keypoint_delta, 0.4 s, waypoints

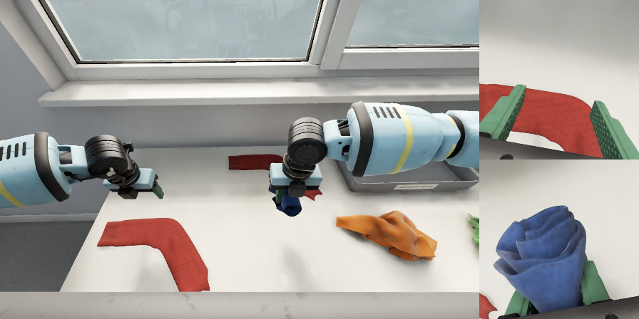R 128 458 270, 0 100 -1, 100 0 0, 32. L -280 500 308, 0 99 17, 100 0 0, 70. Base. Head 0 48. Camera 1380, 0 74 67, 100 0 0

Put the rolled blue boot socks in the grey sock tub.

R500500500504500500495500500 L500500500 B521436499 E500500
